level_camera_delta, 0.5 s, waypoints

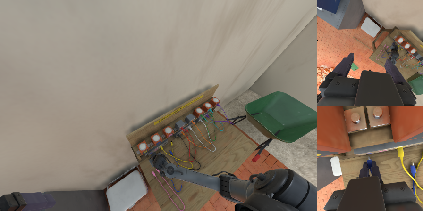R -36 899 190, -21 92 33, 84 -1 54, 13. L -265 302 -67, 0 100 1, 53 0 85, 94. Base. Camera 955, 0 79 62, 100 0 0

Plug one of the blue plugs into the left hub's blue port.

R487497521500499501487 L500500500 B500500500
